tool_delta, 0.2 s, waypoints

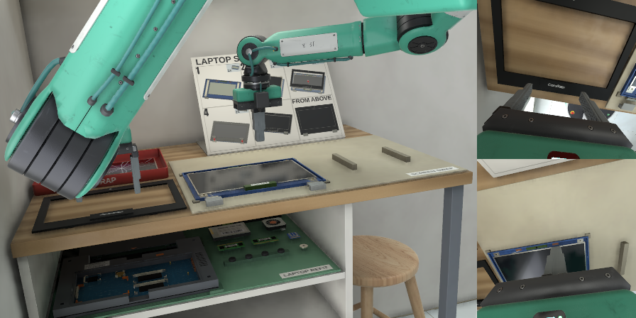R 35 264 1172, 0 100 -1, 97 0 25, 0. L -269 285 880, 0 100 0, 96 0 27, 97. Base. Camera 342, -2 26 96, 100 7 0

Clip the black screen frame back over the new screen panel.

R500500500500500500501 L500500515 B500500500
